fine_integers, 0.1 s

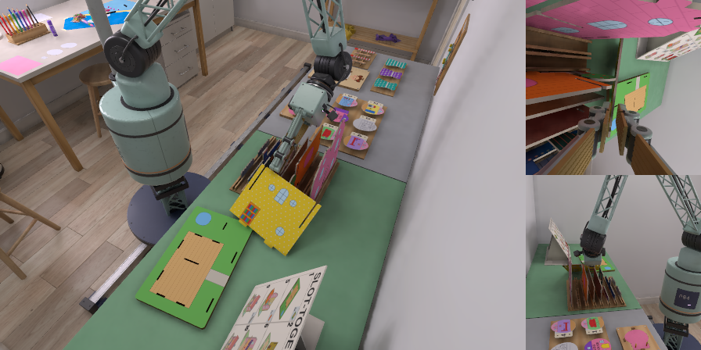R 252 -563 145, -74 -30 -61, -54 -28 79, 12. Base. Camera -133 -1080 790, 37 57 -73, 85 -52 2
25188,-56280,14480,19482,-12397,-6659,1200,0,0,0

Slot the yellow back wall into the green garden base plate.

23641,-56924,13167,19500,-12379,-6622,1200,16,13,-1
